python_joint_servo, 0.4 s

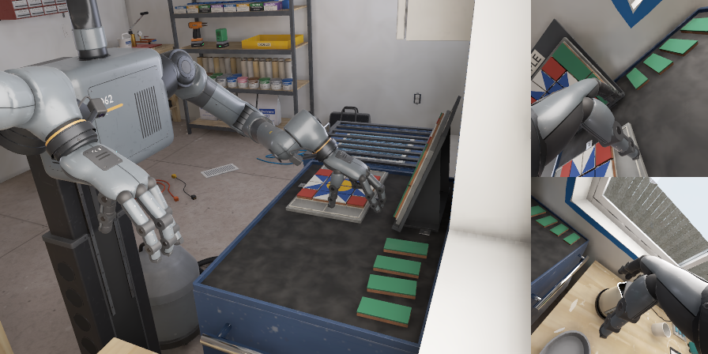R joints 55 138 -56 130 -67 42 -165, 418 -332 272, 0 0 -100, 100 0 0, 96, tips 17 -13 122, 29 106 123, 6 107 125, -18 107 121. L joints 15 49 -33 120 14 -73 53, 568 220 59, 11 5 -99, -99 -4 -11, 96, tips 17 11 122, 29 -103 125, 6 -105 125, -13 -40 66. Torso joints 781. Base. Camera 844 -728 597, -43 80 -42, 89 45 -7
right.servo_j([0.963, 2.411, -0.975, 2.274, -1.169, 0.733, -2.878])
right.gripper.move(0.096)
right.move_thumb(0.017, -0.013, 0.122)
right.move_index(0.029, 0.106, 0.123)
right.move_middle(0.006, 0.107, 0.125)
right.move_ring(-0.018, 0.107, 0.121)
left.servo_j([0.259, 0.848, -0.577, 2.090, 0.240, -1.266, 0.917])
left.gripper.move(0.096)
left.move_thumb(0.017, 0.011, 0.122)
left.move_index(0.029, -0.103, 0.125)
left.move_middle(0.006, -0.105, 0.125)
left.move_ring(-0.013, -0.040, 0.066)
torso.move(0.781)
base.move(0.000, 0.000, 0.000)

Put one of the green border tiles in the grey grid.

right.servo_j([0.964, 2.411, -0.977, 2.274, -1.168, 0.733, -2.880])
left.servo_j([0.535, 0.621, -0.702, 1.812, 0.253, -1.346, 0.932])
left.move_thumb(0.017, 0.012, 0.123)
left.move_index(0.029, -0.105, 0.124)
